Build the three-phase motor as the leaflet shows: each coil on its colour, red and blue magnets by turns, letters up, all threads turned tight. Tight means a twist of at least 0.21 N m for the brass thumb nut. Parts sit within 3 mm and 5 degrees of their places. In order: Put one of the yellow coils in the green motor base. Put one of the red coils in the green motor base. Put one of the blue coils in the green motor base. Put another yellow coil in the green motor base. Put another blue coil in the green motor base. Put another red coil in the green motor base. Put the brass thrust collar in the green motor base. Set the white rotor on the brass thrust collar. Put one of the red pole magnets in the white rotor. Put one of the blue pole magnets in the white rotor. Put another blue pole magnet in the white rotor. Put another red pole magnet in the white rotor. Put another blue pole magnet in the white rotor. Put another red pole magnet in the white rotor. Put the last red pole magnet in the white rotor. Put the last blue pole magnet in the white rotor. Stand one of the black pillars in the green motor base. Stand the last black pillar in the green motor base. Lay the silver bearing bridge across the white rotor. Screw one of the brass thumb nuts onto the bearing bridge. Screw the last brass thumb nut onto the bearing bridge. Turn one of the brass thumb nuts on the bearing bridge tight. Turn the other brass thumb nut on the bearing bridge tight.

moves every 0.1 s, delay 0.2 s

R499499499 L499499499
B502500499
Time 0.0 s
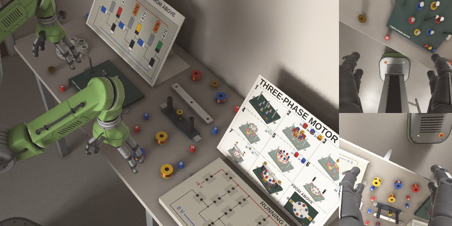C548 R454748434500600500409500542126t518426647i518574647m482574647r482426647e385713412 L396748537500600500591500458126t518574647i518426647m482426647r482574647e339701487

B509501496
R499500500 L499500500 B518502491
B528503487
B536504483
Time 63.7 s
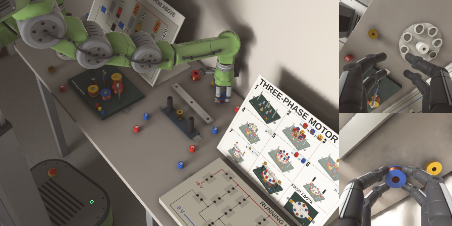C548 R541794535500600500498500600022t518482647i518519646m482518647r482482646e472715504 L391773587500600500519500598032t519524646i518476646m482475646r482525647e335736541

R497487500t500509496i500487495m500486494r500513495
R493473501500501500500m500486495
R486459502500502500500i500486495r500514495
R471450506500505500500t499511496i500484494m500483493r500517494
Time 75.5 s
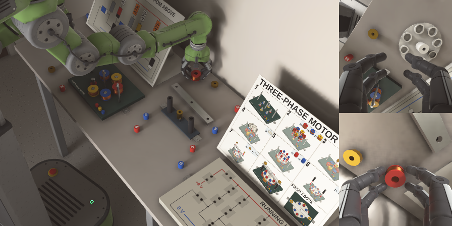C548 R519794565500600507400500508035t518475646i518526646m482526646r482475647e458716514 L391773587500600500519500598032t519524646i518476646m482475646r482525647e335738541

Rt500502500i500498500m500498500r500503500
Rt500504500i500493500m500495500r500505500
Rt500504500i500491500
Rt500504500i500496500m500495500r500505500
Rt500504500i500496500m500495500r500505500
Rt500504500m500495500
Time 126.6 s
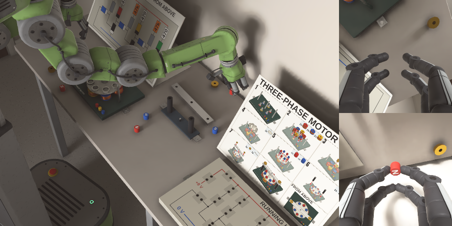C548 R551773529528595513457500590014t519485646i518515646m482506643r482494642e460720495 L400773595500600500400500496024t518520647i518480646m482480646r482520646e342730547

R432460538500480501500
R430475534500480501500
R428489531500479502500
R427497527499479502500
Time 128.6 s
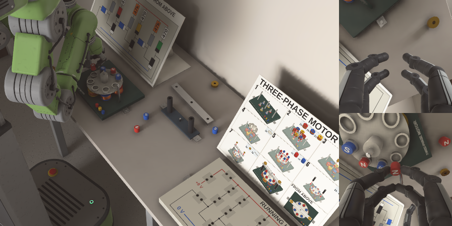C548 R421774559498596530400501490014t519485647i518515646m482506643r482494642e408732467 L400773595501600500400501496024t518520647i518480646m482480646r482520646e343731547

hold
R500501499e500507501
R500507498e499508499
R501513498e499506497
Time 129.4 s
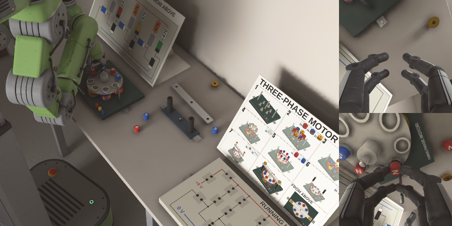C548 R421779559497596529401500490014t519485647i518515646m482506643r482494642e408735467 L400773595501600500400501496024t518520647i518480646m482480646r482520646e343731547

R500504500
R500504500
hold
R499501499
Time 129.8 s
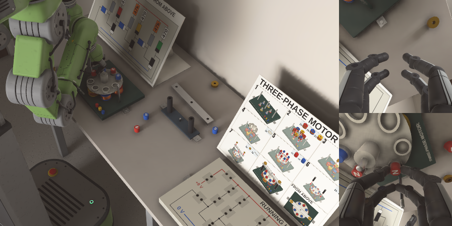C548 R421781559497595530401500490014t519485647i518515646m482506643r482494642e408736466 L400773595501600500400501496024t518520647i518480646m482480646r482520646e343731547

hold
hold
hold
hold
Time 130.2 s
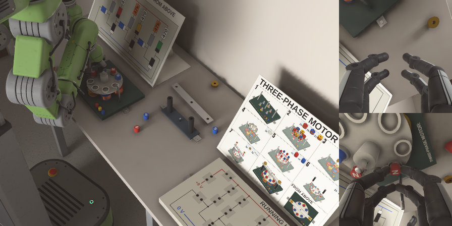C548 R421782559497595530401500490014t519485647i518515646m482506643r482494642e408736466 L400773595501600500400501496024t518520647i518480646m482480646r482520646e343731547

hold
R500500499
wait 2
Rt500510495i500486494m500493497r500507497
Rt500503498i500495498m500498499r500502499
Rt500499500i500501500m500501500r500499500
Rt500499500i500501500m500501500r500499500
Rt500498500i500502500m500502500r500498500
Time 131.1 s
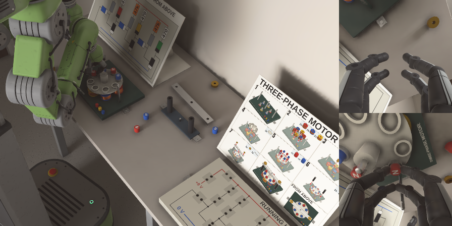C548 R421782559497595530401500490015t519485646i518516646m482506643r482494643e408736466 L400773595501600500400501496024t518520647i518480646m482480646r482520646e343731547

Rt500498500i500502500m500502500r500498500
Rt500496500i500503500m500503500r500497500
Rt500498500i500502500m500506501r500495501
Rm500508502r500493502
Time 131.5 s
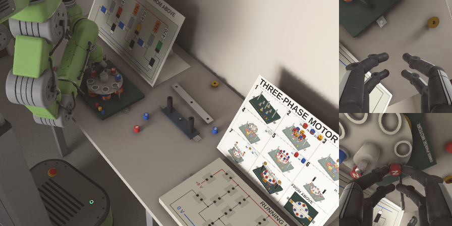C548 R421782559497595530401500490020t519482646i518518647m482508643r482492643e408736466 L400773595501600500400501496024t518520647i518480646m482480646r482520646e343731547

Rm500508503r500492503
Rm500506502
R499500499m500504501r500496501
R499499499r500497501
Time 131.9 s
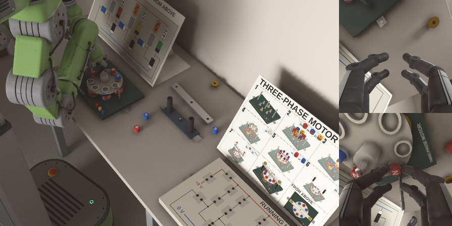C548 R421782559497595530401500490024t519480646i518520647m482516646r482484645e408736466 L400773595501600500400501496024t518520647i518480646m482480646r482520646e343731547

R499494499m500502501
R499487499500500501500
R502474500500501501500
R507463501500504500500
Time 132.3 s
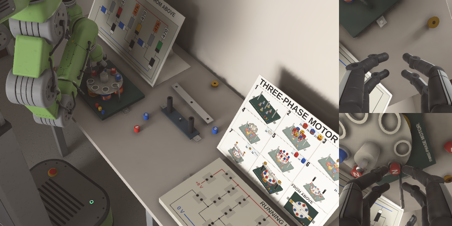C548 R421781559497595530401500490024t519480646i518520647m482520646r482480646e408736466 L400773595501600500400501496024t518520647i518480646m482480646r482520646e343731547

R518461502500510500500
R532468504499517500500
R549481505499525500500
R563492504499532500500
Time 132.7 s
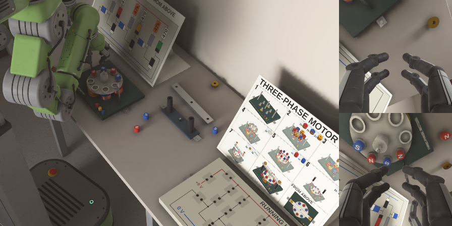C548 R426767560499595531400499499024t519480646i518520647m482520647r482480647e408733469 L400773595501600500400501496024t518520647i518480646m482480646r482520646e343731547

R572498501500537499500
R576500496500539499500
R576500490499539499500
R576499484499540499500
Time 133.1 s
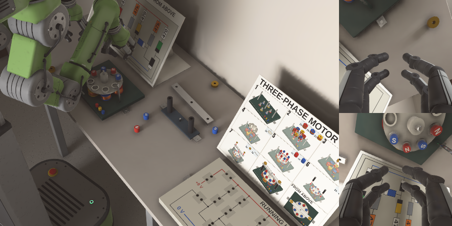C548 R453763561512595527410499544024t519480646i518520647m482520647r482480647e411733479 L400773595501600500400501496024t518520647i518480646m482480646r482520646e343731547

R574499476499540499500e523496519
R571499470500540498500e524496515
R568499463500540498500e526496512
R564500456499540499500e528496510
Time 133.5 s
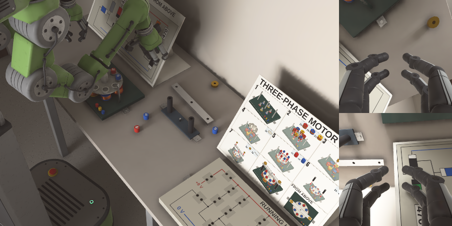C548 R485763553524596516448499585024t519480646i518520647m482520647r482480647e420732489 L400773595501600500400501496024t518520647i518480646m482480646r482520646e343731547

R560499450499540499500e528494506
R555500445499540499500
R550504440499540499500
R545511436499540499500
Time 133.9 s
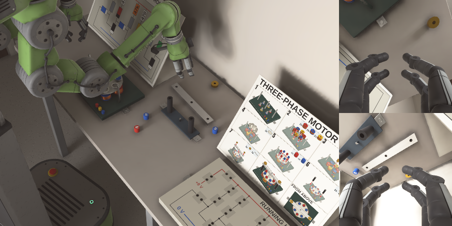C548 R511763534529596500502500600024t519480646i518520647m482520647r482480647e431730493 L400773595501600500400501496024t518520647i518480646m482480646r482520646e343731547

R539525435499538499500
R533537437499536499500
R525543447500530499500
R517541460500522499500
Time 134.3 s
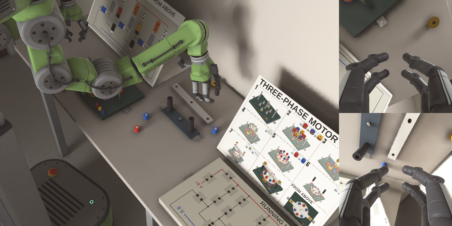C548 R529771508524596484554501584024t519480646i518520647m482520647r482480647e443729491 L400773595501600500400501496024t518520647i518480646m482480646r482520646e343731547

R509530475499514499500
R503517487499507499500
R499507495
hold
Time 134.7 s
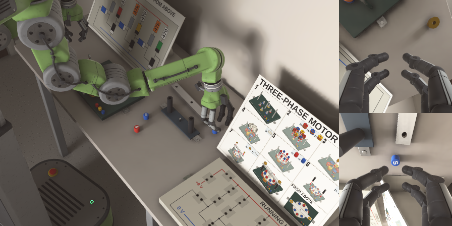C548 R535785494518596478575501566024t519480646i518520647m482520647r482480647e449732488 L400773595501600500400501496024t518520647i518480646m482480646r482520646e343731547

R499499500500500499500
hold
Rt500498500i500502500m500501500r500498500
R500503501500500499500
R501507502
